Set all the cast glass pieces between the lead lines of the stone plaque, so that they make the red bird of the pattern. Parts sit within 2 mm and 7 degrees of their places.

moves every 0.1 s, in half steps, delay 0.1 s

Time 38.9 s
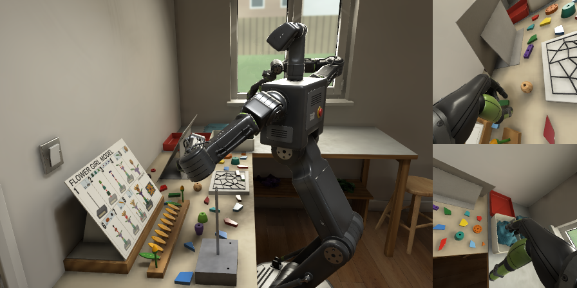C518 R554583683500600499418501557096t515488623i521606624m504606625r487607622l472604602e651534662 L467644566500600500549500413012t514472624i515435625m506457574r490460566l479461559e483589468

L500494500500498500500t501506500i500493500
L493488504502496499500
L473482513503490498500
L449480524505484497500
L421486539507476496500
L402492549507470496500
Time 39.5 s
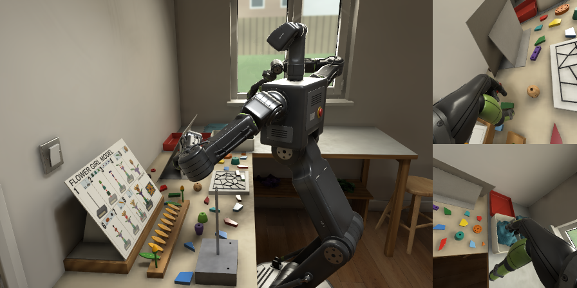C518 R554583683500600499418501557096t515488623i521606624m504606625r487607622l472604602e651534662 L461641569501600502555501417021t515478624i515428626m506457574r490460566l479461559e481591471

L393496554509466495500
L391500555509466495500
L390510554509468495500
L392520553509468495500e480516590
L394536552508468493500
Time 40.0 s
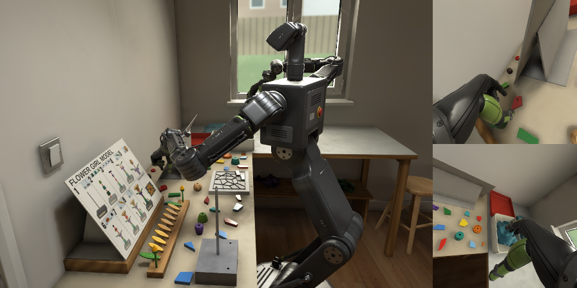C518 R554583683500600499418501557096t515488623i521606624m504606625r487607622l472604602e651534662 L433641584506599510577502436021t515478624i515428626m506457574r490460566l479461559e476599491

L397548550508468493500
L419556540507472496500
L443554526503480498500
L469540513503488501500
L488524502
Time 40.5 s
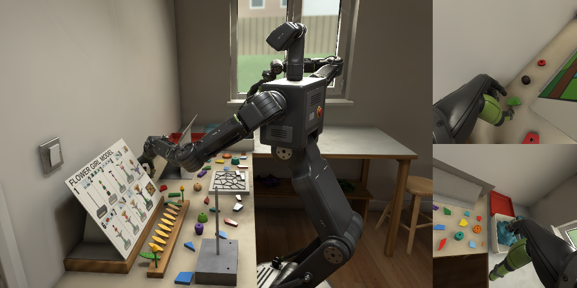C518 R554583683500600499418501557096t515488623i521606624m504606625r487607622l472604602e651534662 L410654596510598517591499458021t515478624i515428626m506457574r490460566l479461559e474601515

L498512497
hold
hold
L502500499500500500500
hold
